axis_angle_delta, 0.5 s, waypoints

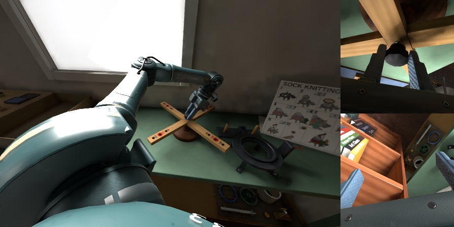R 398 -257 405, 0 0 -100, 0 100 0, 110. L 452 387 119, -40 23 -89, -51 -86 1, 33. Base. Head 52 36. Camera 83 69 478, 49 64 -59, 79 -61 0

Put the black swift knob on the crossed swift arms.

right position: 0.0 0.0 0.0
left position: -0.2 -0.1 -0.6; rotation: -0.01 -0.02 -1.00 14.3; gripper: 0.0
